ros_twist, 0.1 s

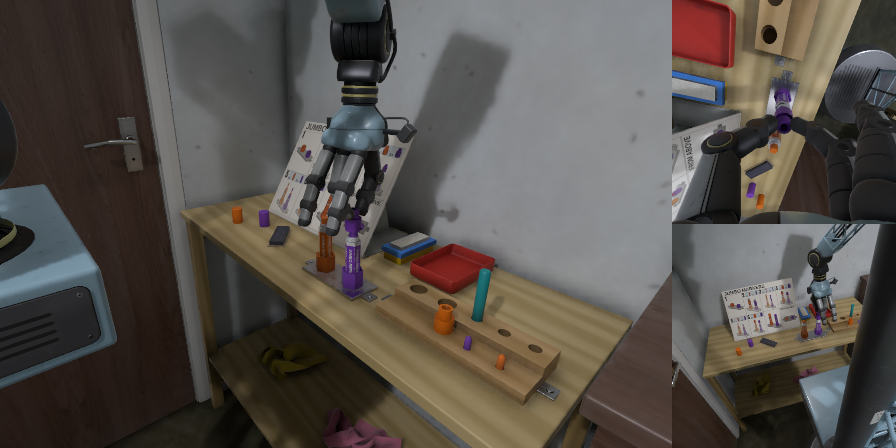R 585 -15 970, -1 0 -100, -99 -14 1, 14, tips 0 -20 175, 30 99 175, 0 18 177, -30 98 175. Camera 134 -455 1179, 63 69 -36, 74 -67 1

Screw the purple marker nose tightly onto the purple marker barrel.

twist: {linear: {x: 0.003, y: -0.007, z: -0.029}, angular: {x: 0.00, y: 0.00, z: 0.00}}
gripper: {position: 0.000}
thumb: {thumb_x: 0.000, thumb_y: 0.000, thumb_z: 0.000}
index: {index_x: 0.000, index_y: 0.000, index_z: 0.000}
middle: {middle_x: 0.000, middle_y: 0.000, middle_z: 0.000}
ring: {ring_x: 0.000, ring_y: 0.000, ring_z: 0.000}
